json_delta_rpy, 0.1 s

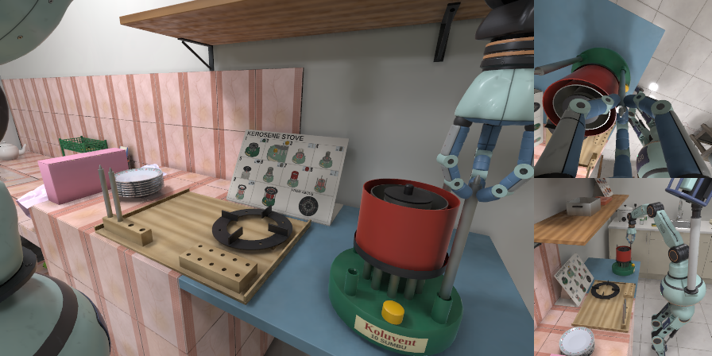R 364 -462 287, 0 0 -100, -99 15 0, 8, tips 0 -13 146, 8 5 145, -11 5 145. Base. Camera -50 -365 406, 83 45 -32, 48 -88 1

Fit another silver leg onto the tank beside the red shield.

{"arm": {"position": {"x": 0.0, "y": 0.0, "z": -2.7}, "grip": 0.00}}
